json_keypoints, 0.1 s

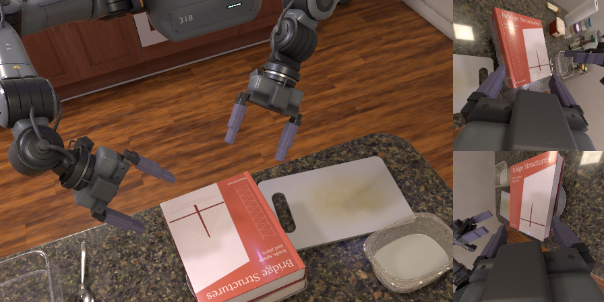R 652 -289 241, 22 68 -70, 30 -73 -61, 94. L 606 -77 243, 49 -59 -64, -31 -80 51, 94. Base. Camera 1204 -263 889, -68 15 -72, 32 94 -11
{"right": {"points": [625.6, -370.5, 325.1, 635.2, -247.3, 276.2, 669.6, -330.5, 206.3]}, "left": {"points": [547.2, -5.8, 319.1, 588.5, -122.9, 271.8, 624.0, -31.5, 213.8]}, "base": [0.0, 0.0, 0.000]}

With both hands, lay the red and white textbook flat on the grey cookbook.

{"done": true}
